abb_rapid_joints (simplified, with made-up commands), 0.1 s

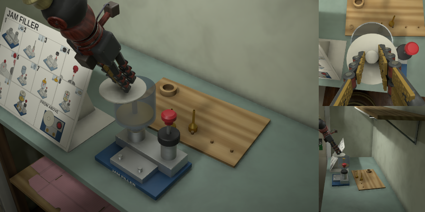R joints 4 -6 63 83 51 18 106, 646 26 270, 47 21 -86, 41 -91 0, 26. Torso joints 404. Camera 282 -686 810, 44 66 -62, 83 -55 0
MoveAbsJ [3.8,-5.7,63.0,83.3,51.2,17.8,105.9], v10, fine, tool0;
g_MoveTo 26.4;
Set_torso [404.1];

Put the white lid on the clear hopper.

MoveAbsJ [2.5,-1.2,59.4,81.9,49.2,17.5,109.0], v200, fine, tool0;
g_MoveTo 19.0;
